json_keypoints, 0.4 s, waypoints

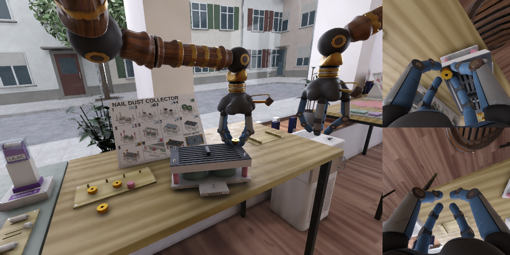R 314 -477 147, 0 0 -100, 94 33 0, 30, tips 0 -25 178, 25 0 179, 0 25 178, -25 0 179. L 481 -238 113, 0 0 -100, -100 1 0, 40, tips 0 29 179, 30 0 179, 0 -30 178, -29 0 179. Base. Camera 8 219 378, 83 -47 -31, -51 -86 -6
{"right": {"points": [313.6, -477.1, 266.8, 290.0, -485.4, 146.8, 337.4, -468.6, 146.8], "thumb": [0.0, -25.2, 178.5], "index": [25.0, 0.3, 178.8], "middle": [0.3, 24.7, 178.4], "ring": [-25.0, -0.4, 178.6]}, "left": {"points": [481.6, -237.9, 233.3, 451.5, -237.3, 113.3, 511.4, -238.1, 113.3], "thumb": [0.0, 29.3, 178.9], "index": [29.6, 0.2, 179.0], "middle": [-0.2, -30.2, 178.5], "ring": [-29.5, 0.0, 178.6]}, "base": [0.0, 0.0, 0.000]}

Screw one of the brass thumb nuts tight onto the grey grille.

{"right": {"points": [313.7, -477.4, 267.0, 289.7, -485.3, 147.0, 337.5, -468.5, 147.0], "thumb": [0.0, -25.3, 178.5], "index": [25.4, 0.2, 179.0], "middle": [0.8, 24.4, 178.4], "ring": [-25.3, -0.3, 178.8]}, "left": {"points": [480.4, -237.7, 233.4, 463.1, -255.6, 113.3, 498.7, -219.2, 113.6], "thumb": [0.0, 24.3, 178.9], "index": [24.6, 0.2, 179.0], "middle": [-0.2, -26.2, 178.5], "ring": [-25.5, 0.0, 178.6]}, "base": [0.1, 0.0, 0.000]}
